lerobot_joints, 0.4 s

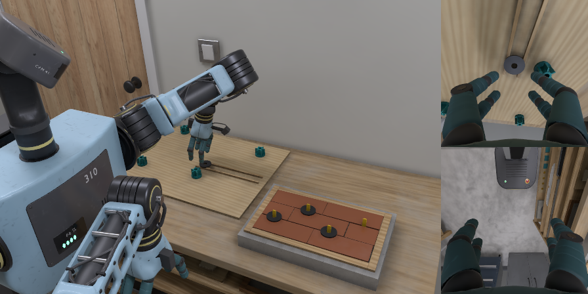R joints 91 24 -80 128 98 -98 15, 284 -21 211, 0 0 -100, 0 100 0, 112, tips 19 -66 131, 19 66 131, -19 66 131, -19 -66 131. L joints 118 50 100 101 -115 -49 -35, -25 624 65, -20 -5 -98, 22 -97 0, 50, tips 19 33 131, 19 -32 131, -19 -33 131, -19 33 131. Torso joints 748. Base. Camera 676 -406 832, -44 73 -52, 88 47 -7
{"right_j1.pos": 91.3, "right_j2.pos": 23.6, "right_j3.pos": -79.6, "right_j4.pos": 127.8, "right_j5.pos": 97.7, "right_j6.pos": -97.8, "right_j7.pos": 14.8, "right_grip.pos": 100, "right_thumb_x.pos": 18.6, "right_thumb_y.pos": -65.8, "right_thumb_z.pos": 131.2, "right_index_x.pos": 18.6, "right_index_y.pos": 65.7, "right_index_z.pos": 131.2, "right_middle_x.pos": -18.6, "right_middle_y.pos": 65.7, "right_middle_z.pos": 131.2, "right_ring_x.pos": -18.6, "right_ring_y.pos": -65.7, "right_ring_z.pos": 131.2, "left_j1.pos": 117.6, "left_j2.pos": 49.5, "left_j3.pos": 100.3, "left_j4.pos": 101.3, "left_j5.pos": -114.8, "left_j6.pos": -49.2, "left_j7.pos": -35.3, "left_grip.pos": 44, "left_thumb_x.pos": 18.6, "left_thumb_y.pos": 33.3, "left_thumb_z.pos": 131.0, "left_index_x.pos": 18.6, "left_index_y.pos": -32.4, "left_index_z.pos": 131.2, "left_middle_x.pos": -18.6, "left_middle_y.pos": -32.6, "left_middle_z.pos": 130.9, "left_ring_x.pos": -18.6, "left_ring_y.pos": 32.6, "left_ring_z.pos": 131.2, "t1.pos": 747.8, "forward.pos": 0.0, "left.pos": 0.0, "turn_left.pos": 0.0}

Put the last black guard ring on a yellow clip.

{"right_j1.pos": 91.3, "right_j2.pos": 23.6, "right_j3.pos": -79.6, "right_j4.pos": 127.7, "right_j5.pos": 97.7, "right_j6.pos": -97.8, "right_j7.pos": 14.7, "right_grip.pos": 100, "right_thumb_x.pos": 18.6, "right_thumb_y.pos": -65.8, "right_thumb_z.pos": 131.2, "right_index_x.pos": 18.6, "right_index_y.pos": 65.7, "right_index_z.pos": 131.2, "right_middle_x.pos": -18.6, "right_middle_y.pos": 65.7, "right_middle_z.pos": 131.2, "right_ring_x.pos": -18.6, "right_ring_y.pos": -65.7, "right_ring_z.pos": 131.2, "left_j1.pos": 119.3, "left_j2.pos": 54.4, "left_j3.pos": 103.3, "left_j4.pos": 99.2, "left_j5.pos": -112.1, "left_j6.pos": -45.0, "left_j7.pos": -42.1, "left_grip.pos": 45, "left_thumb_x.pos": 18.6, "left_thumb_y.pos": 33.5, "left_thumb_z.pos": 131.1, "left_index_x.pos": 18.6, "left_index_y.pos": -32.8, "left_index_z.pos": 131.2, "left_middle_x.pos": -18.6, "left_middle_y.pos": -32.6, "left_middle_z.pos": 131.0, "left_ring_x.pos": -18.6, "left_ring_y.pos": 32.5, "left_ring_z.pos": 131.0, "t1.pos": 747.8, "forward.pos": 0.0, "left.pos": 0.0, "turn_left.pos": 0.0}
